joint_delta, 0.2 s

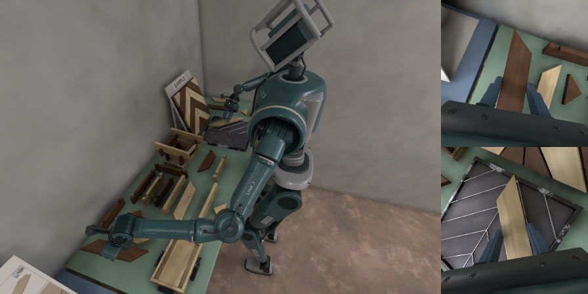R joints -1 78 -25 102 -84 47 -38, 392 -373 56, 27 42 -87, 70 -70 -12, 47. L joints 19 51 0 68 -126 63 -13, 524 580 82, 52 4 -85, 9 -100 1, 47. Torso joints 454. Base. Camera 41 801 837, 24 -73 -64, -95 -31 -2

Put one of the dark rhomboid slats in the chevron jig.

R498499499498501498496492 L499500500501500500500492 B500500500
